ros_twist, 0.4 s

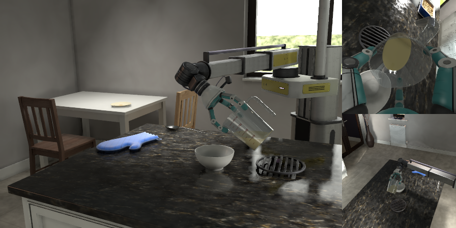R 694 638 208, -56 57 -61, 67 74 8, 109, tips 0 -62 147, 56 35 147, -50 31 147. Camera 1269 1739 509, -28 -93 -23, -96 29 -3

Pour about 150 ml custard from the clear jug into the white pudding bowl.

twist: {linear: {x: -0.001, y: -0.001, z: -0.099}, angular: {x: 0.00, y: 0.00, z: 0.00}}
gripper: {position: 0.094}
thumb: {thumb_x: 0.000, thumb_y: 0.000, thumb_z: 0.000}
index: {index_x: 0.000, index_y: 0.003, index_z: 0.000}
middle: {middle_x: 0.002, middle_y: 0.000, middle_z: -0.002}
